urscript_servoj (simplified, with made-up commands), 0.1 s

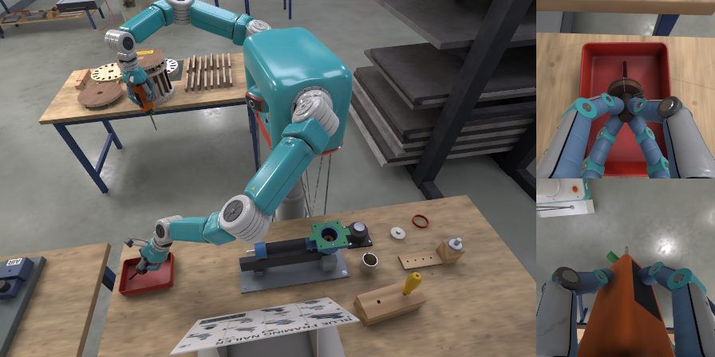R joints 101 56 -91 85 109 -84 96, 516 -239 385, 0 -2 -100, 65 -76 1, 35, tips 0 -24 122, 24 0 122, 0 25 122, -24 0 122. L joints 56 45 -82 72 -140 36 15, 615 287 80, 60 -5 -80, 48 -77 41, 10, tips 0 12 122, 12 0 122, 0 -12 123, -12 0 123. Torso joints 583. Base. Camera 315 849 962, -16 -66 -73, -96 29 -5
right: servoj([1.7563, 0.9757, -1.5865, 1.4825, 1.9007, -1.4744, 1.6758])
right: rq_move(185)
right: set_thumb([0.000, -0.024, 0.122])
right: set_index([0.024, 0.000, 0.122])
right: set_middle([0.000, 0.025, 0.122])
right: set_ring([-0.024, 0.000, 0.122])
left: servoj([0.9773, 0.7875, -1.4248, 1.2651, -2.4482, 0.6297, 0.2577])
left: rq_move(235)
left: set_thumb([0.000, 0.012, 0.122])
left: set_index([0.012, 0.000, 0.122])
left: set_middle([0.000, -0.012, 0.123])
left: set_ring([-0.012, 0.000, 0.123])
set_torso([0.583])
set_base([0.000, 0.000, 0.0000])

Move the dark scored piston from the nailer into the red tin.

right: servoj([1.7579, 0.9757, -1.5858, 1.4820, 1.9014, -1.4762, 1.6760])
right: rq_move(215)
right: set_thumb([0.000, 0.007, 0.102])
right: set_index([-0.019, -0.003, 0.088])
right: set_middle([0.001, -0.017, 0.087])
right: set_ring([0.018, -0.003, 0.089])
left: servoj([0.9518, 0.7838, -1.4202, 1.2681, -2.4811, 0.6245, 0.2761])
left: rq_move(255)
left: set_thumb([-0.001, 0.004, 0.118])
left: set_index([0.002, 0.003, 0.117])
left: set_middle([-0.003, 0.000, 0.117])
left: set_ring([0.003, 0.003, 0.115])
